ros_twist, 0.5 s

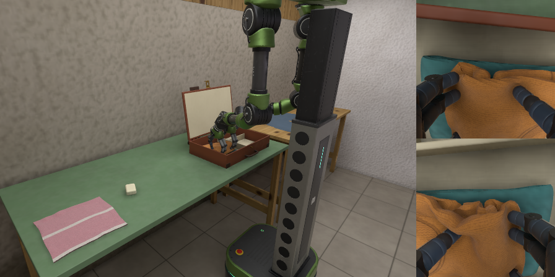R 412 -33 55, 0 7 -100, -100 -1 0, 54, tips 0 -36 146, 12 35 147, -12 35 147. L 413 71 53, 1 -8 -100, 100 1 1, 64, tips 0 42 145, 12 -40 147, -12 -38 147. Base. Camera -514 1168 665, 63 -69 -35, -73 -68 2

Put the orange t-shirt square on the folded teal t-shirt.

right_twist: {linear: {x: 0.013, y: -0.004, z: 0.057}, angular: {x: 0.02, y: 0.00, z: 0.00}}
right_gripper: {position: 0.063}
right_thumb: {thumb_x: 0.000, thumb_y: 0.007, thumb_z: -0.001}
right_index: {index_x: 0.000, index_y: -0.008, index_z: 0.000}
right_middle: {middle_x: 0.000, middle_y: -0.009, middle_z: 0.000}
left_twist: {linear: {x: 0.014, y: 0.004, z: 0.060}, angular: {x: -0.02, y: 0.00, z: -0.02}}
left_gripper: {position: 0.054}
left_thumb: {thumb_x: 0.000, thumb_y: -0.023, thumb_z: -0.002}
left_index: {index_x: 0.000, index_y: 0.018, index_z: -0.002}
left_middle: {middle_x: 0.000, middle_y: 0.019, middle_z: -0.002}
cmd_vel: {linear: {x: 0.000, y: 0.000}, angular: {z: 0.000}}
